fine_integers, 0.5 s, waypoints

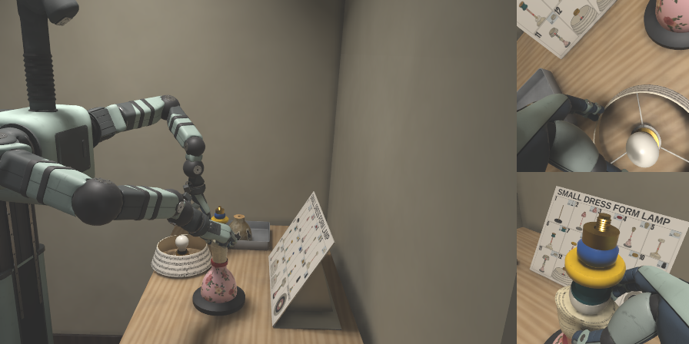R 501 105 920, -11 59 -80, 98 17 -1, 41, tips 13 9 105, 21 64 105, 5 62 105, -8 37 47. L 346 323 870, -48 -17 -86, -81 -29 51, 81, tips 12 10 103, 20 -89 104, 5 -89 105, -8 -34 55. Base. Camera 779 -995 1457, -15 95 -27, 99 16 3
50128,10542,92011,-16685,-19831,-5463,4079,1333,934,10463,2072,6365,10529,504,6182,10501,-848,3656,4706,34558,32324,87022,21831,-15378,-4240,8060,1221,1026,10323,2018,-8903,10434,511,-8913,10520,-823,-3389,5541,0,0,0

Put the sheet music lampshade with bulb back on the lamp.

50172,10521,92049,-16691,-19825,-5467,2577,1333,2834,10163,2009,5579,10388,495,5419,10294,-845,3568,4700,33039,31761,83654,21831,-15376,-4241,6534,1230,-167,10475,2006,-7958,10557,506,-7943,10522,-825,-3400,5465,24,-4,0
